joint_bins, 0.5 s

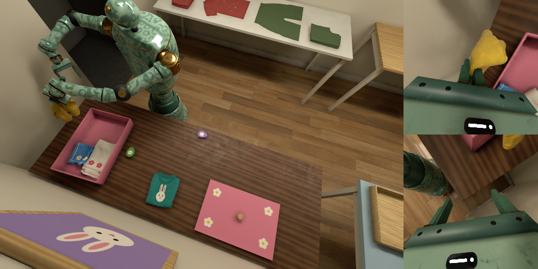R joints 78 79 -72 108 131 -85 -39, 449 -343 177, 12 43 -89, 99 -6 10, 90. L joints 85 -13 -49 48 88 -88 -83, 614 -165 263, 23 -59 -78, -29 72 -63, 8. Torso joints 311. Base. Camera 607 836 1124, -36 -22 -90, -61 79 5

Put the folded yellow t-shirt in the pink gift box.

128 128 128 128 128 128 128 210 119 124 127 115 118 147 108 18 128 128 128 128
